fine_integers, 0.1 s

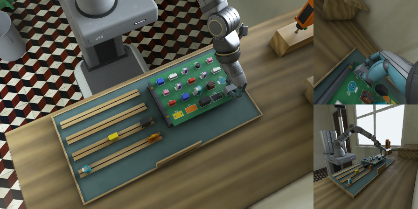R 559 241 64, 1 1 -100, 100 0 1, 12, tips 12 27 103, 19 52 104, 5 51 104. Base. Camera 778 -122 796, -34 17 -92, 44 90 1
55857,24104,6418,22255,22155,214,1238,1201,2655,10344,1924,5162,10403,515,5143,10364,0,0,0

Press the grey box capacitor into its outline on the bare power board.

55653,23950,4651,22296,22175,-38,0,1681,5899,8699,1729,3630,9814,440,3608,9679,1,-11,-4
